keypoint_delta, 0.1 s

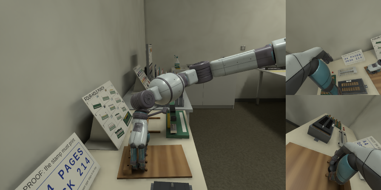R -26 450 629, -1 100 0, -29 -1 -96, 22, tips 20 35 153, 34 78 155, 9 77 154. L 110 -110 402, 0 100 0, 98 0 20, 119, tips 22 14 152, 30 -130 154, 6 -130 154. Camera 479, -1 26 96, 100 4 0

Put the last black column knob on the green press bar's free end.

R500495501496500485505500515t501505499i499496499m500497499 L500500500
